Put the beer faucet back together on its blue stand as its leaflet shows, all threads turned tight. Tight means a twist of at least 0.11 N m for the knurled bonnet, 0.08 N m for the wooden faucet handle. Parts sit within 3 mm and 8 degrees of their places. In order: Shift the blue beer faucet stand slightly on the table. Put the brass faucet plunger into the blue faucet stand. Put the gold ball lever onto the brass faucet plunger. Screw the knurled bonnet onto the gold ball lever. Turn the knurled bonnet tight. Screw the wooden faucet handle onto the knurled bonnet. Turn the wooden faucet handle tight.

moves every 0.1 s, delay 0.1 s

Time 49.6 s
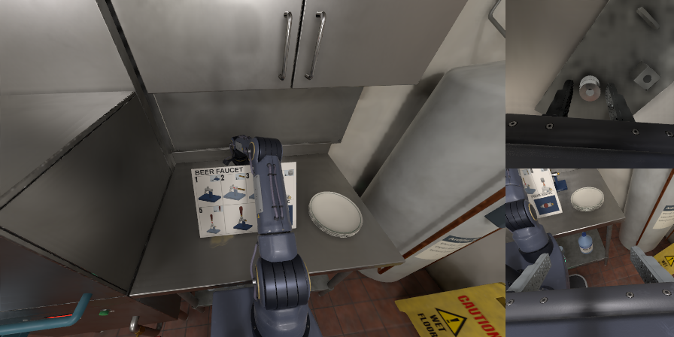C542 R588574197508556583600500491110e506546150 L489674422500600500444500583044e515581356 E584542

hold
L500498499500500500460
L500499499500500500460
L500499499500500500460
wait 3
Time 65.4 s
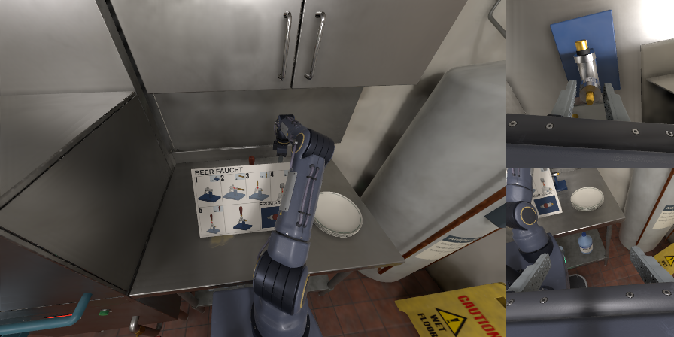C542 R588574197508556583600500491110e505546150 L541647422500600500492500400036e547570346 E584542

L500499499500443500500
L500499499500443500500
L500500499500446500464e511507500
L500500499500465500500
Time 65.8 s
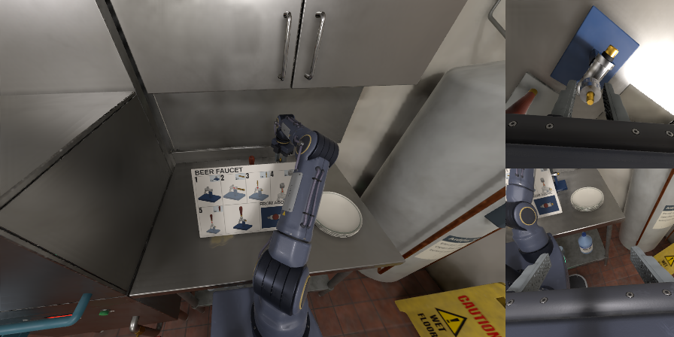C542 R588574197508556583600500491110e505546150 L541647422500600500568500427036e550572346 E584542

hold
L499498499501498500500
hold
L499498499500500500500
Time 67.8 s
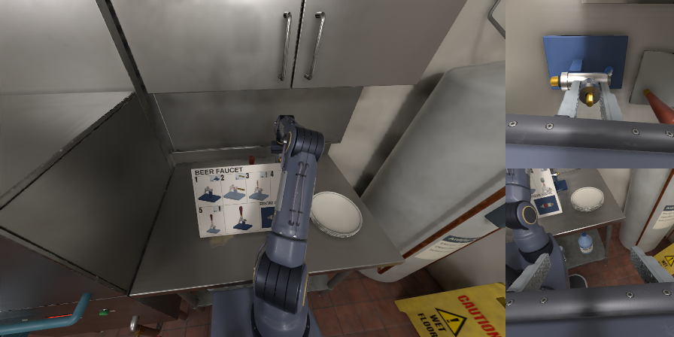C542 R588574197508556583600500491110e506546150 L542647422500600500400500508025e539568346 E584542

L500499500500559500500
L500499500500560500500
L500499500500560500500
L500499500500559500500
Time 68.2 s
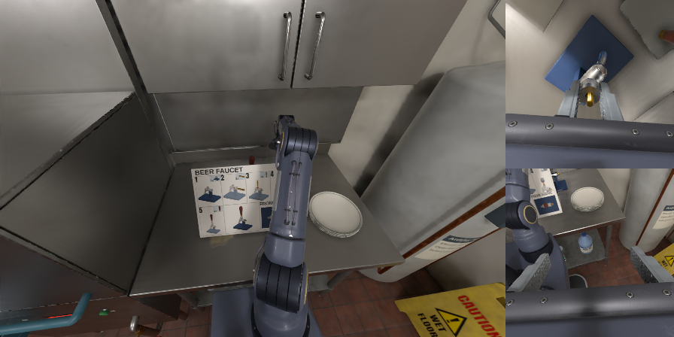C542 R588574197508556583600500491110e506546150 L541647422500600500441500581025e536567347 E584542

L500499500500560500500
L500499500500559500500
L500499500500559500500
L500499499500560500500
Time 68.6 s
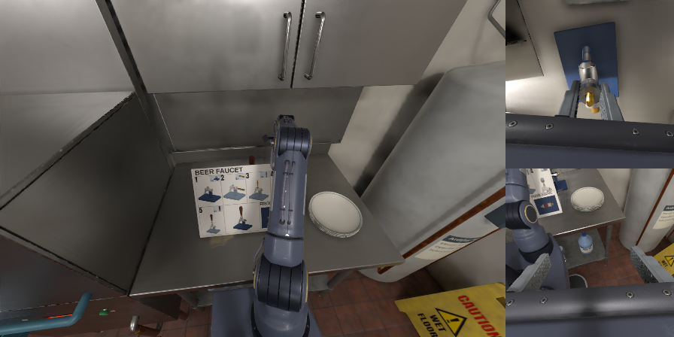C542 R588574197508556583600500491110e506546150 L541647422500600500523500597025e532567347 E584542

L500499499500559500500
L500499499500560500500
L500499499500556500500
L500499499500535500500
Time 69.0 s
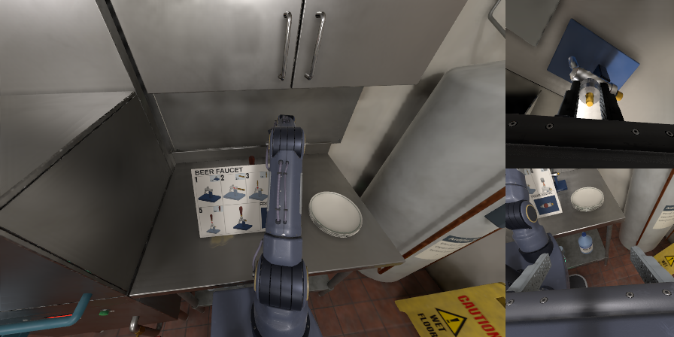C542 R588574197508556583600500491110e506546150 L542648422500600500589500545025e529567348 E584542

L500499499500513500500
hold
hold
L500499499500500500511
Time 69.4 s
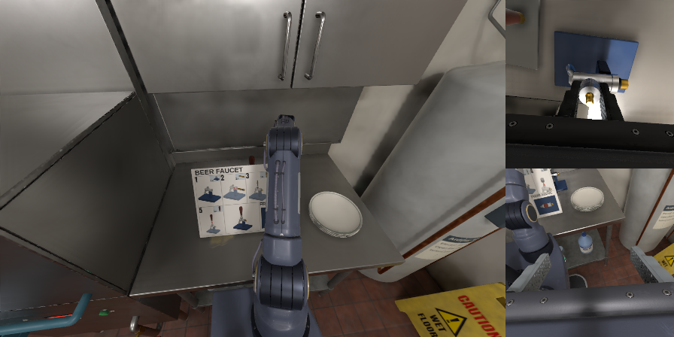C542 R588574197508556583600500491110e506546150 L542648422500600500599500515025e527567348 E584542

hold
hold
hold
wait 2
L499499499500496500500
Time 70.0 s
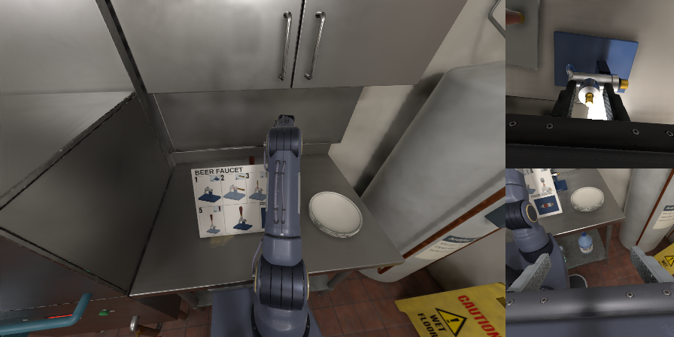C542 R588574197508556583600500491110e506546150 L542648422500600500599500515036e527567348 E584542

L499499499500476500500
L499499499500454500500
L500498499500444500500
L500498499500440500500
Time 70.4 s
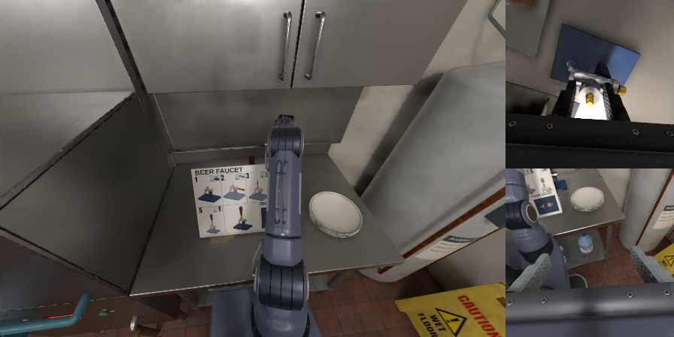C542 R588574197508556583600500491110e506546150 L541648422500600500589500546036e529567348 E584542

L500499499500440500500
L500499499500442500500e512500498
L499499498500442500500
L499499498500441501500
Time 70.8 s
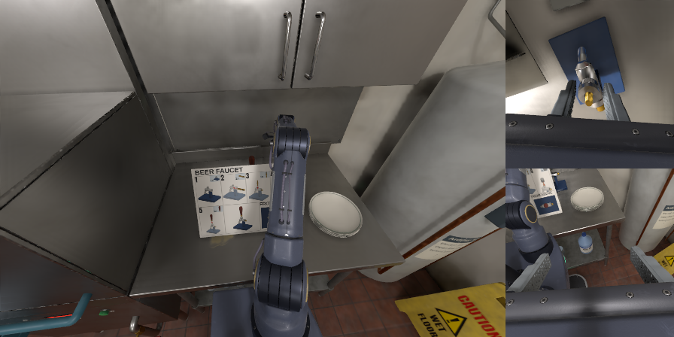C542 R588574197508556583600500491110e506546150 L542647422500600500522500598036e533567347 E584542

L499499499500440501500
L500499499500441500500
L500499499500441500500
L500499499500441500500
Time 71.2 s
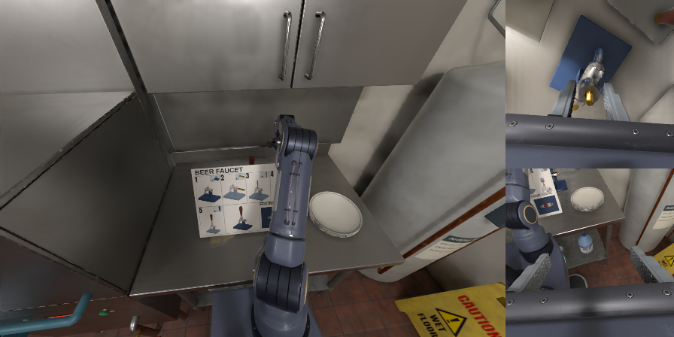C542 R588574197508556583600500491110e506546150 L541647422500600500440500580036e537567346 E584542

L500499499500442500500
L499499499500441500500
L499499499500440500500
L500499499500440500500
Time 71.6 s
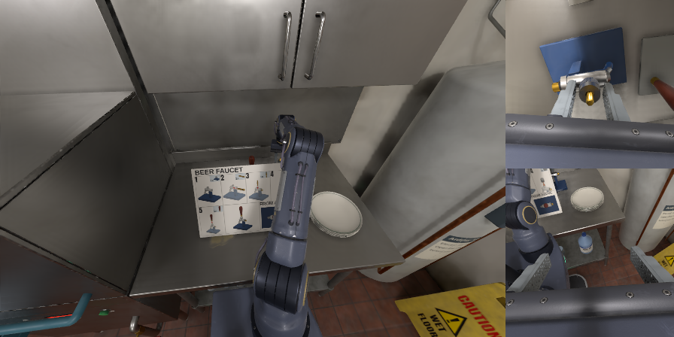C542 R588574197508556583600500491110e506546150 L541647422500600500400500507036e540568346 E584542

L500499499500440500500
L500499499501441500500
L499499499501440500500
L499499499500440500500
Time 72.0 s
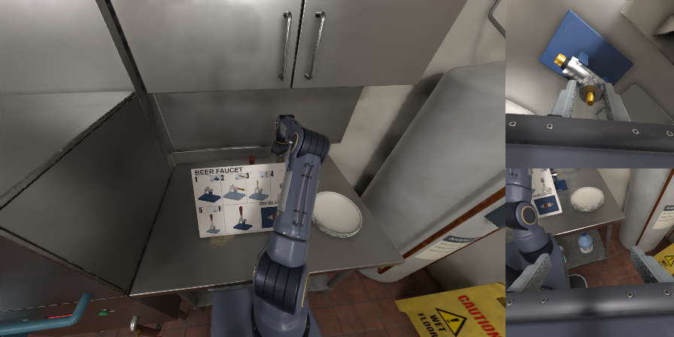C542 R588574197508556583600500491110e506546150 L542647422500600500430500429036e544569346 E584542

L499499499500440500500
L500499499500441500500
L500499498500442500500
L500499499500440500500
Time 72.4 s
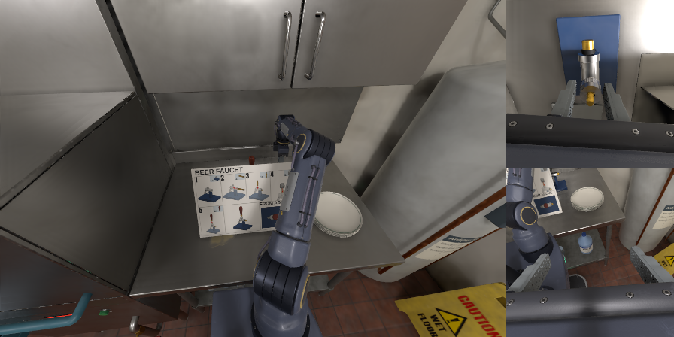C542 R588574197508556583600500491110e505546150 L541647422500600500508500400036e548571346 E584542

L499499499500440500500
L499499499501446500463
L500499499501464500500
hold
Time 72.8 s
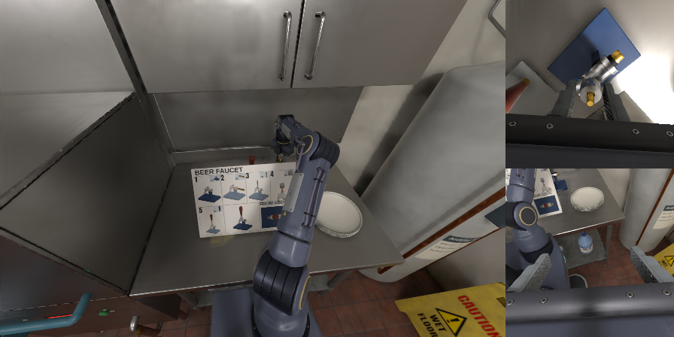C542 R588574197508556583600500491110e506546150 L541647422500600500581500441036e551572346 E584542

L499499499500498500500
hold
hold
L499499499500504500500
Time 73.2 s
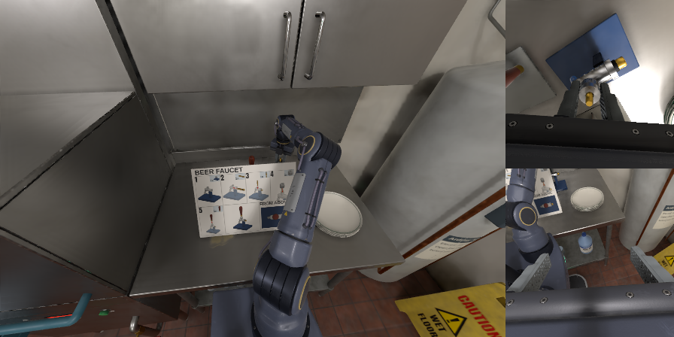C542 R588574197508556583600500491110e505546150 L542647422500600500587500451026e552573346 E584542

L499499499500524500500
L499499499500546500500e496498500
L499499499500557500500
L499499499500559500500
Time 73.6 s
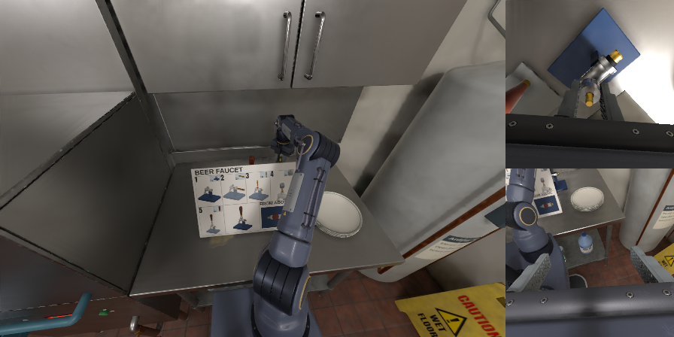C542 R588574197508556583600500491110e506546150 L542647422500600500566500425026e551572346 E584542

L499499499500560500500
L499499499500559500500
L499499500500559500500
L499499500500560500500
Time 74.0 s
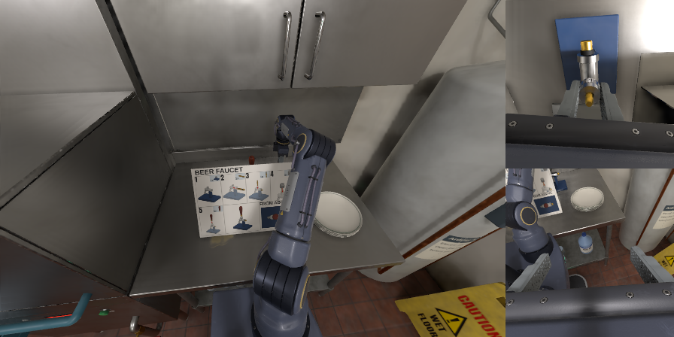C542 R588574197508556583600500491110e506546150 L542647422500600500486500401026e547570346 E584542

L499499500500559500500
L499499500500559500500
L499499500500559500500
L499499500500559500500
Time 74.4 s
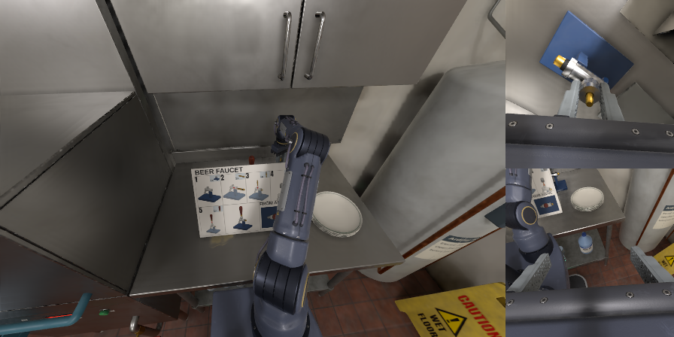C542 R588574197508556583600500491110e506546150 L542647422500600500415500447026e543569346 E584542

L499499500500560500500
L499499500500559500500
L499499500500559500500
L499499500500560500500
